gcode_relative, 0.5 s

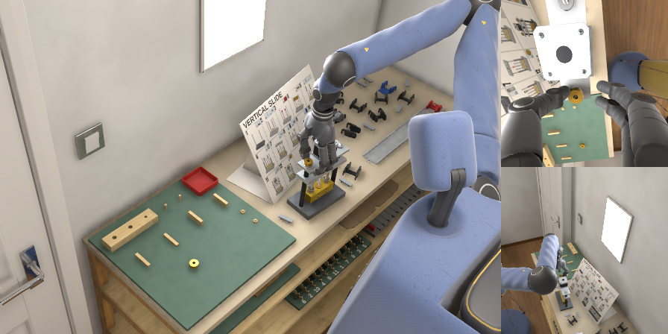R 542 -269 1074, 1 0 -100, -97 23 0, 45, tips 0 -37 178, 15 30 178, -15 31 178. Base. Camera -219 916 2334, 47 -56 -68, -73 -69 6

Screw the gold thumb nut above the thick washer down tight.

G91 G1 X34.8 Y-1.3 Z-0.1 A0.1 B0.0 C0.3 S37.1
M100 (thumb) 0.0 0.7 0.0
